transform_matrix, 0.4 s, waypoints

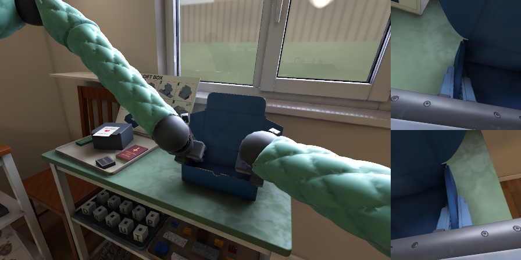R 803 -325 788, 68 10 -73, 14 -99 0, 9. L 777 -116 795, 70 10 -71, 14 -99 0, 9. Base. Camera 306 -401 1121, 80 48 -37, 52 -85 2
right matrix: 0.719 0.143 0.681 0.803 0.106 -0.990 0.096 -0.325 0.687 0.003 -0.726 0.788; gripper: 0.009
left matrix: 0.702 0.142 0.698 0.777 0.100 -0.990 0.101 -0.116 0.706 -0.001 -0.709 0.795; gripper: 0.009
base: 0.000 0.000 0.000

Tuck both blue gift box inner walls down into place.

right matrix: 0.703 0.139 0.698 0.805 0.099 -0.990 0.097 -0.324 0.704 0.001 -0.710 0.782; gripper: 0.008
left matrix: 0.702 0.136 0.699 0.777 0.098 -0.991 0.093 -0.117 0.705 0.003 -0.709 0.785; gripper: 0.008
